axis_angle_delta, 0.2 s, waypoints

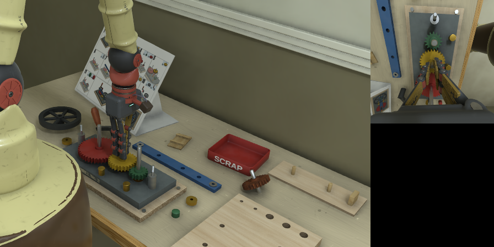R 461 38 106, -1 0 -100, -100 4 1, 11. Base. Camera -412 -665 823, 76 44 -48, 54 -84 8

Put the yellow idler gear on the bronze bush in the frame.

position: -0.1 0.0 -0.5; gripper: 0.0
base: 0.0 0.0 0.0
